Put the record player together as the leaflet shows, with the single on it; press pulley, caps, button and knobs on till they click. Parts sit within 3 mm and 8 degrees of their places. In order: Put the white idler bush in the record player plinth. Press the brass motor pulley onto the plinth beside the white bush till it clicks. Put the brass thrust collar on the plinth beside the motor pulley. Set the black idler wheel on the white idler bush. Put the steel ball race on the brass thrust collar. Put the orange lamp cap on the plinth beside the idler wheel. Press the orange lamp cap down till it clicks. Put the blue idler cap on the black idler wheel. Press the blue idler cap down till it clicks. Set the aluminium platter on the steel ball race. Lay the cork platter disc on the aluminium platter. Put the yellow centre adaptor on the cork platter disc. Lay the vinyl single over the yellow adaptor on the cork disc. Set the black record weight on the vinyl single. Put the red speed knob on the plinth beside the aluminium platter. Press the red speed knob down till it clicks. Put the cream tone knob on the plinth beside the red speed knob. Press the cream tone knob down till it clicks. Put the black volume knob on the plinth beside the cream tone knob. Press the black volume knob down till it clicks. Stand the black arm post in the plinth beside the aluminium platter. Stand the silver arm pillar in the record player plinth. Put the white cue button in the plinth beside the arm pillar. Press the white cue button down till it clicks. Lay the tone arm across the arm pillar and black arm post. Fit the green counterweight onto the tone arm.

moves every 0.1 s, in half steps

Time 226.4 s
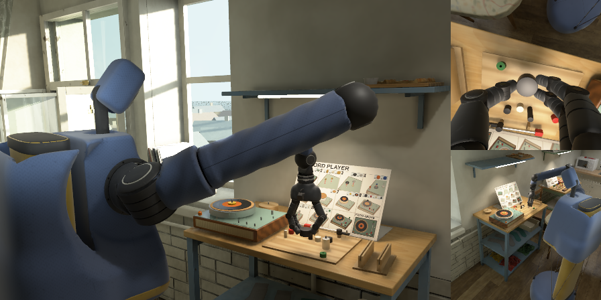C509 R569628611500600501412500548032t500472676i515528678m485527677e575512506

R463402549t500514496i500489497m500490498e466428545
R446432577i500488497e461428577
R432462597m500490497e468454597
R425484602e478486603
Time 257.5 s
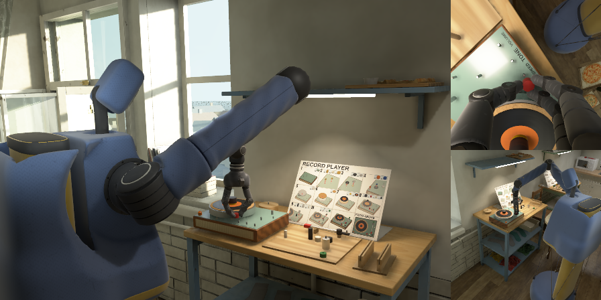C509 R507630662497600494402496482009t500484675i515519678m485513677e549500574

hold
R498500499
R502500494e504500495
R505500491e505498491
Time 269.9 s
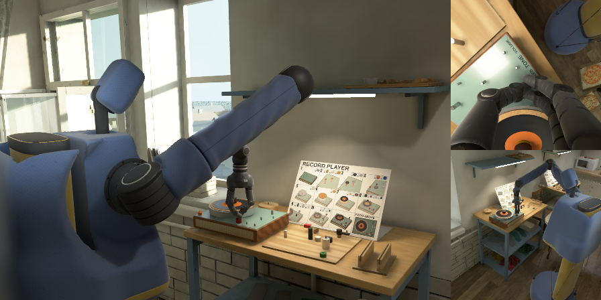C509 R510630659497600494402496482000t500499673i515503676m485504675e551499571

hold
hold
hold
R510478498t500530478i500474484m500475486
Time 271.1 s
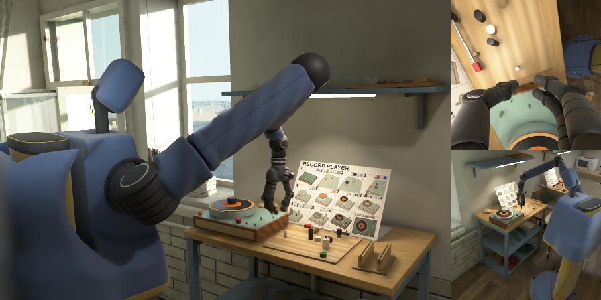C509 R552622646498600497417497445026t500475676i515524679m485523678e557491547

R622498460503466497500i500499500e537530445
R622504460504464498500e549552442
R618514462504464498500t500501501m500499500e545552451
R599542467503470497500e537552471
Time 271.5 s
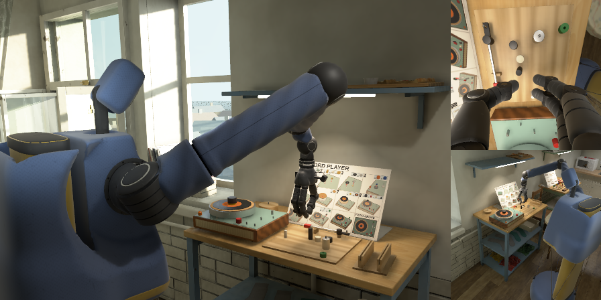C509 R575623639498600499431498427026t500475676i515523679m485523678e566499535

R574562478501478496500e539570483
R540568489t500501500e536574493
R514558496e523552500
R498532499501500498500
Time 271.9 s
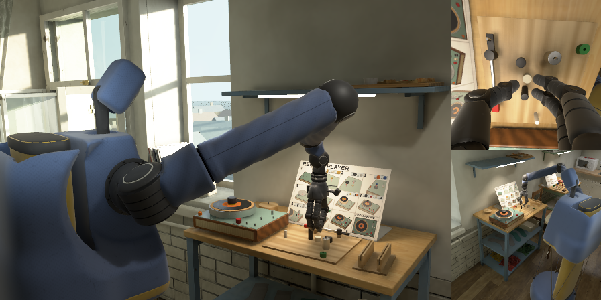C509 R586638635499600500439499421024t500476677i515523679m485522678e572511533

hold
hold
hold
R497522500
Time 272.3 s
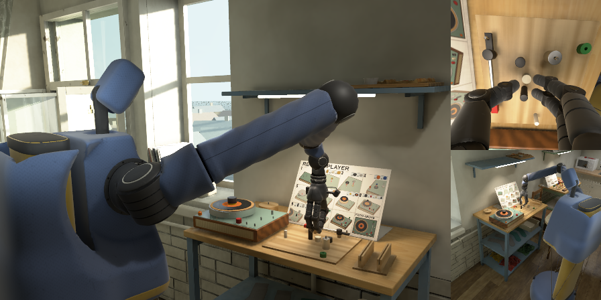C509 R586638635500600500439500421024t500476677i515523679m485522678e573512532

R494544501
R494550501
R497536500
R497520500
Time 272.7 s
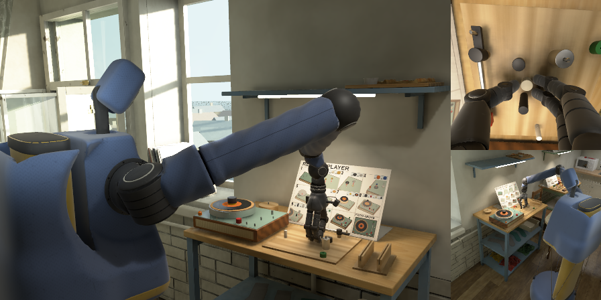C509 R585647635499600500439500421024t500476677i515523679m485522678e574517534

hold
hold
Ri500499500
Rt500505500i500495500m500495500
Ri500494500m500494500
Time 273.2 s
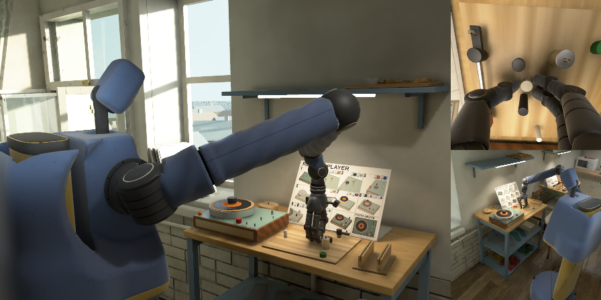C509 R585648635500600500439500421023t500477677i515523678m485522678e575518534

Rt500506500
R497500500t500506500i500493500m500494500
Rt500503500i500493499m500494500
Ri500497499m500498500
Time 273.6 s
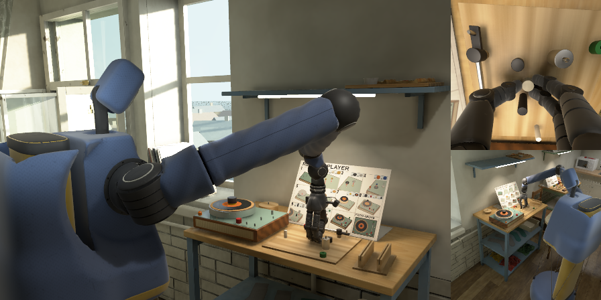C509 R585647635500600500439500421014t500482677i515521679m485516679e575518535

Rt500507497i500493497m500495497
Rt500512495i500489496m500492496
R497496500t500515493i500486495m500488495
R497476500
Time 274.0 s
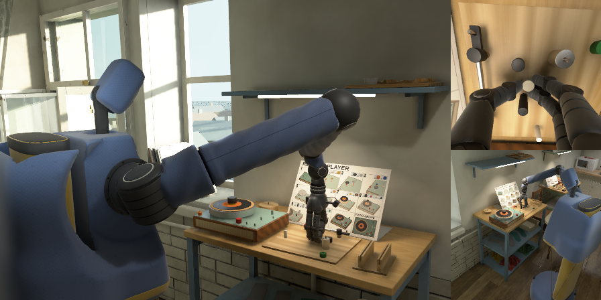C509 R585648635500600500439500421011t500484676i515520679m485515678e575518534

R497450500t500514494
R490418502e484456495
R478402505
R449404513498498499500
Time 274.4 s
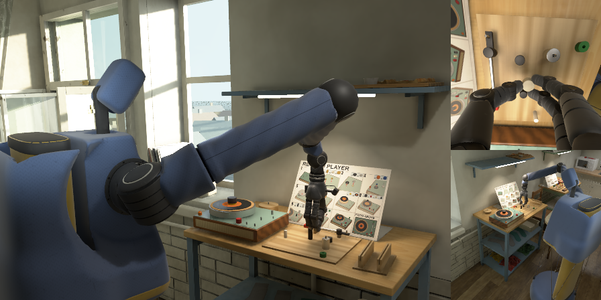C509 R585636636500600501439500421010t500484676i515520679m485514678e572509532

R421424518498496499500
R399456526500494500500
R386480529499494502500e485484531
R382496528499496502500e484490541
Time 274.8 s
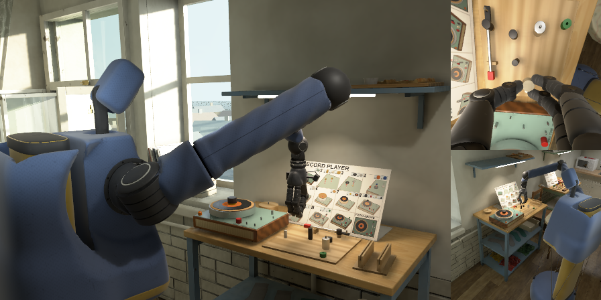C509 R567623639501600501441501419010t500484676i515520679m485514678e567502535

R381496530499496502500e485494544
R379498528499496502500e486498546
R379498528500494500500e483496550
R381498530502494501500e481498552
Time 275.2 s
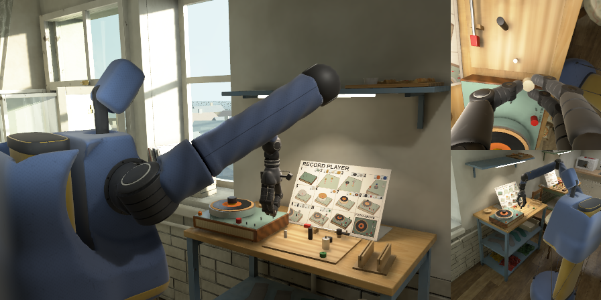C509 R540623646501600500444500417010t500484676i515520679m485514678e563500546

R384500529500494503500
R391508527
R401518523499496502500
R433528516
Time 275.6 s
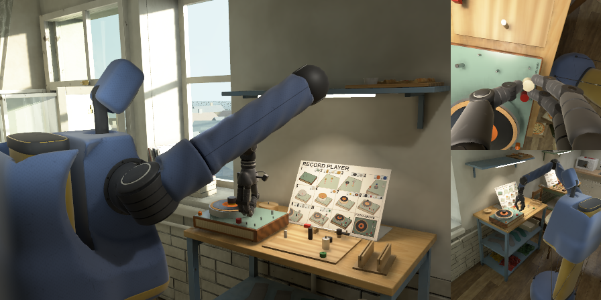C509 R519624651500600500447500415010t500484676i515520679m485514678e558500558

R462532508
R486522501502500501500
hold
hold
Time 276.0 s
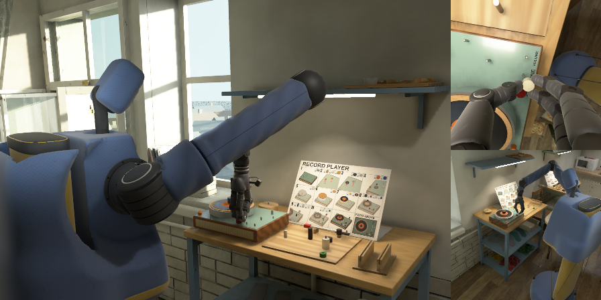C509 R512630653500600500447500415010t500484676i515520679m485514678e558503562

hold
hold
hold
hold
R500498500
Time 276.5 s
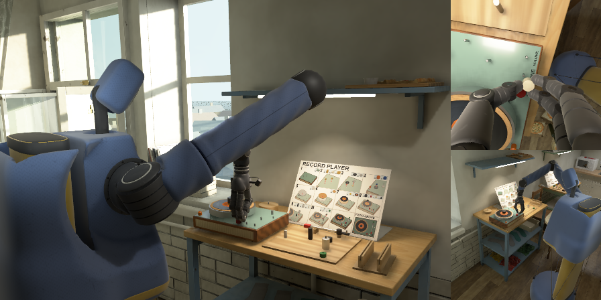C509 R512630653500600500447500415010t500484676i515520679m485514678e559503561

hold
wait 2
R499498502
R503500503498500499500
R506500502497500497500
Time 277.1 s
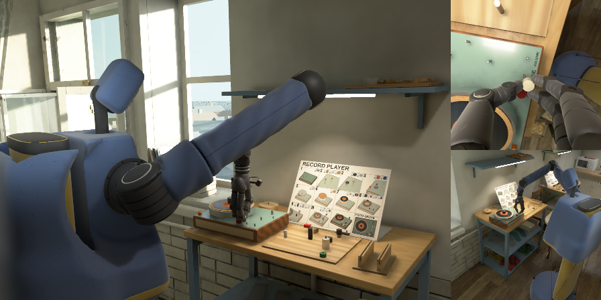C509 R513630653500600500447500415010t500484676i515520679m485514678e558504562

R509500502
R509500502498500499500e496498505
R509502502498500499500
R506500502
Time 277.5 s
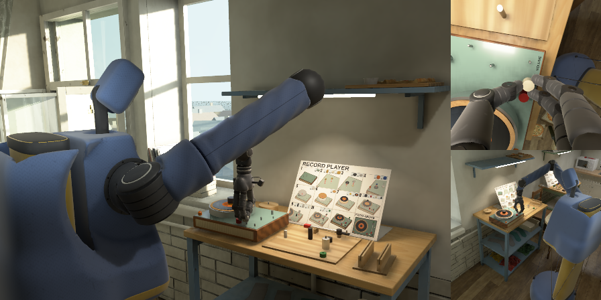C509 R516630653501600498448499415010t500484676i515520679m485514678e557503563

R503502503498500499500
R500504500
R497506500
R497506500
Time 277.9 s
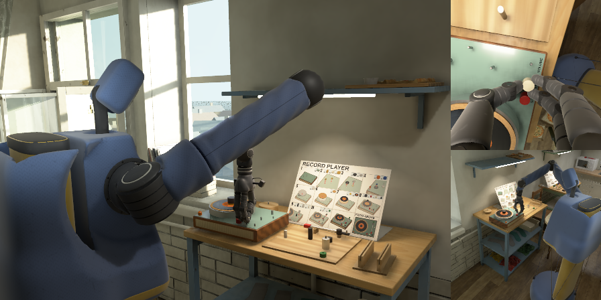C509 R516632653501600497447498415010t500484676i515520679m485514678e557503563

R497508500
R497510500
R497510500
R497508500
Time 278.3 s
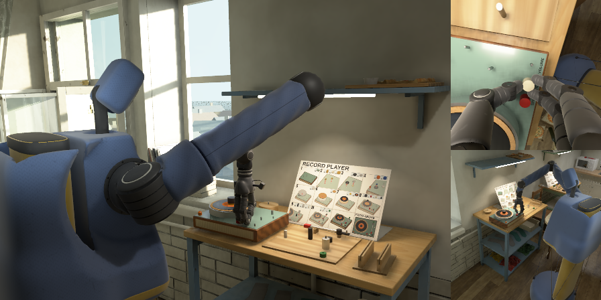C509 R516634653501600497448498415010t500484676i515520679m485514678e558505564

hold
hold
R497500500t500509497i500490497m500493498
R497498500t500503499i500497499m500498499
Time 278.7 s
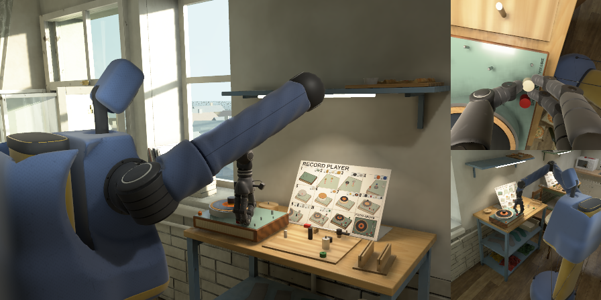C509 R516634653501600497447498415011t500484676i515520679m485514678e558505564

R497492500t500499500i500501500m500501500
R497484500t500498500i500502500m500502500
R496474499t500497500i500503500m500503500
R497470497t500495500i500504500m500505500
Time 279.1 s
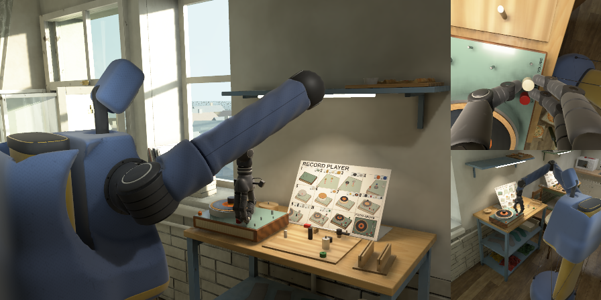C509 R516631653501600497448498415017t500481677i515523679m485517678e558504563

R498478499t500495500i500503499m500506500
Ri500500499
Ri500498499
Ri500498500
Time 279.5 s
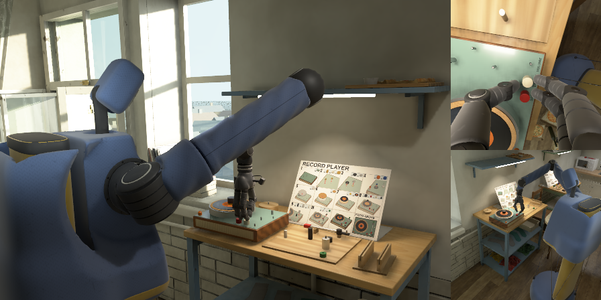C509 R517629653501600497448499415024t500476677i515524678m485522678e557502562

Rt500505500i500496500m500496500
Ri500496500
Rt500505500i500495500m500495500
Rt500505500i500495500m500495500
